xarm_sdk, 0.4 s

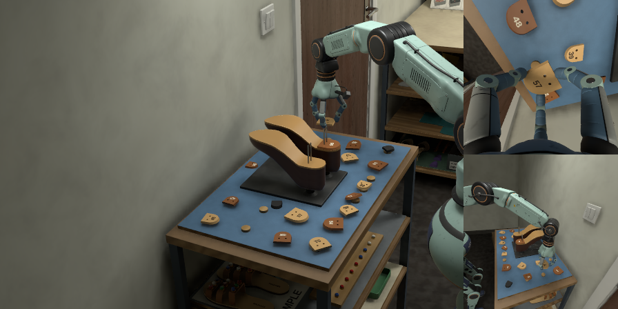R 555 -394 100, 0 0 -100, 77 63 0, 51, tips 0 -34 146, 29 16 146, -29 17 146. Base. Camera -193 1382 1001, 48 -74 -47, -86 -50 -7
arm.set_servo_cartesian([554.8, -394.3, 99.5, 179.9, 0.3, 129.4])
arm.set_gripper_position(308)
arm.move_thumb(0.0, -34.2, 146.0)
arm.move_index(29.1, 16.3, 145.5)
arm.move_middle(-29.3, 16.7, 146.1)
base.move(0.0, 0.0, 0.0)

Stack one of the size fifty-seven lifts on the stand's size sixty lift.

arm.set_servo_cartesian([521.3, -321.3, 192.0, 180.8, -0.2, 96.5])
arm.set_gripper_position(219)
arm.move_thumb(0.0, -25.6, 143.5)
arm.move_index(17.2, 9.6, 141.4)
arm.move_middle(-16.6, 9.8, 141.8)
base.move(-0.2, 0.1, 0.0)
